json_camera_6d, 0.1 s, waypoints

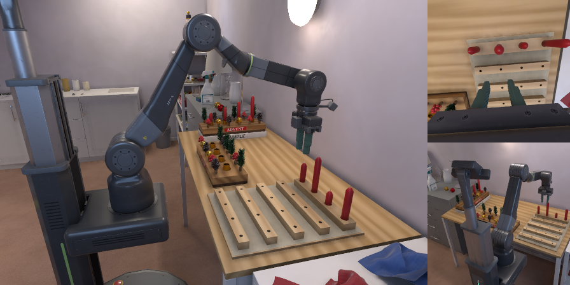R 307 19 911, 1 94 35, 23 34 -91, 34. Base. Camera 550, -1 -94 -35
{"arm": {"position": [0.307, 0.019, 0.911], "rotation": [0.973, -0.089, 0.212, 0.229, 0.340, -0.912], "gripper": 0.034}, "base": [0.000, 0.000, 0.000]}

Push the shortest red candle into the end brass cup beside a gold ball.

{"arm": {"position": [0.359, 0.044, 0.872], "rotation": [0.975, -0.089, 0.205, 0.223, 0.333, -0.916], "gripper": 0.034}, "base": [0.000, 0.000, 0.000]}
